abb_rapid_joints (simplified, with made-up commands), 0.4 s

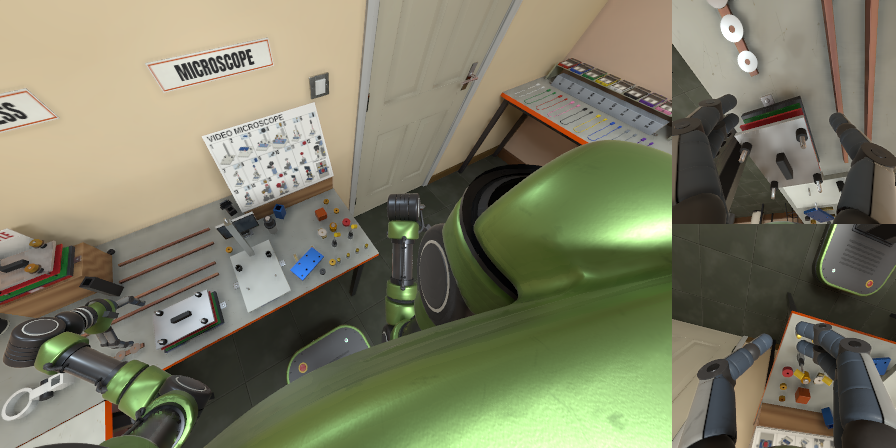R joints 30 -14 137 -23 -89 -149, 328 -415 187, 0 0 -100, -37 93 0, 26, tips 0 -22 145, 12 21 147, -12 21 146. L joints 39 14 92 36 -89 121, 498 480 106, -4 -3 -100, 90 -43 -2, 102, tips 0 61 146, 12 -59 147, -12 -59 147. Torso joints 688. Base. Camera 92 -33 879, 46 -26 -85, -49 -87 0
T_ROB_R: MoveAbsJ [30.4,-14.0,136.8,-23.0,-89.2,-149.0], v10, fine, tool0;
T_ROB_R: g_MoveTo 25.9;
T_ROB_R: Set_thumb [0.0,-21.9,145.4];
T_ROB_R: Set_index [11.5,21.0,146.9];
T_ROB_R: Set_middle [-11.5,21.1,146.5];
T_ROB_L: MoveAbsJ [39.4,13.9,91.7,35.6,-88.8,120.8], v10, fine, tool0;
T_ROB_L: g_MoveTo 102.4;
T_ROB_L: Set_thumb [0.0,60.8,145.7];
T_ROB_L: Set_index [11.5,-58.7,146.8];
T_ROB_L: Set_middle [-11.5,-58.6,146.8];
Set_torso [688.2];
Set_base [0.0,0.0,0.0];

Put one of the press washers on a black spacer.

T_ROB_R: Set_thumb [0.0,-21.8,145.5];
T_ROB_R: Set_index [11.5,21.7,146.1];
T_ROB_R: Set_middle [-11.5,21.0,146.5];
T_ROB_L: MoveAbsJ [51.8,21.8,74.2,34.6,-76.7,118.3], v300, fine, tool0;
T_ROB_L: g_MoveTo 66.8;
T_ROB_L: Set_thumb [0.0,41.7,141.0];
T_ROB_L: Set_index [11.5,-40.1,141.6];
T_ROB_L: Set_middle [-11.5,-39.3,141.0];
Set_base [-0.1,0.0,0.0];
